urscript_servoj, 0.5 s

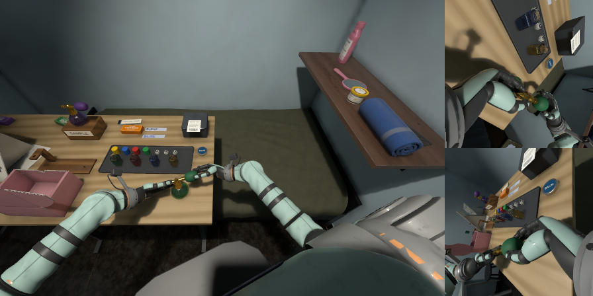R joints 3 14 -9 93 96 -58 62, 429 -86 92, 1 100 5, 82 2 -57, 28, tips 14 16 105, 17 57 105, 4 57 105. L joints 30 36 -50 93 94 -42 113, 429 7 95, -5 -100 1, -41 3 91, 17, tips 12 -25 104, 20 -54 105, 6 -54 106. Torso joints 327. Base. Head -24 48. Camera 89 -32 652, 57 -27 -77, -41 -91 2
servoj([0.0538, 0.2484, -0.1648, 1.6237, 1.6765, -1.0163, 1.0870]) # right
rq_move(166) # right
set_thumb([0.014, 0.016, 0.105]) # right
set_index([0.017, 0.057, 0.105]) # right
set_middle([0.004, 0.057, 0.105]) # right
servoj([0.5221, 0.6342, -0.8739, 1.6277, 1.6420, -0.7355, 1.9729]) # left
rq_move(202) # left
set_thumb([0.012, -0.025, 0.104]) # left
set_index([0.020, -0.054, 0.105]) # left
set_middle([0.006, -0.054, 0.106]) # left
set_torso([0.327])
set_base([0.000, 0.000, 0.0000])
set_head([-0.4205, 0.8372])

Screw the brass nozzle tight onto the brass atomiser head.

servoj([0.0525, 0.2486, -0.1648, 1.6255, 1.6778, -1.0169, 1.0868]) # right
rq_move(214) # right
set_thumb([0.016, 0.043, 0.097]) # right
set_index([0.017, 0.039, 0.099]) # right
set_middle([0.004, 0.049, 0.101]) # right
servoj([0.8573, 0.5404, -1.0621, 1.1405, 2.5813, -1.4661, 2.5909]) # left
rq_move(201) # left
set_base([0.000, 0.000, -0.0001])
set_head([-0.4183, 0.8363])
